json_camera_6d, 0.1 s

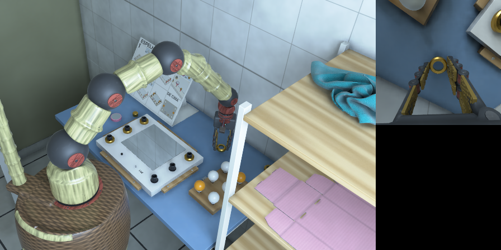R 153 91 1804, -4 74 67, -98 -15 11, 42. Base. Camera 1307, 5 -75 -66
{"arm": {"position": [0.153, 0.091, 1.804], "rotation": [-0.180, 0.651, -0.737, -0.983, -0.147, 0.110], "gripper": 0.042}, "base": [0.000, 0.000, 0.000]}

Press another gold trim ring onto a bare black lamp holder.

{"arm": {"position": [0.114, 0.089, 1.768], "rotation": [-0.179, 0.649, -0.740, -0.983, -0.148, 0.108], "gripper": 0.033}, "base": [0.000, 0.000, 0.000]}
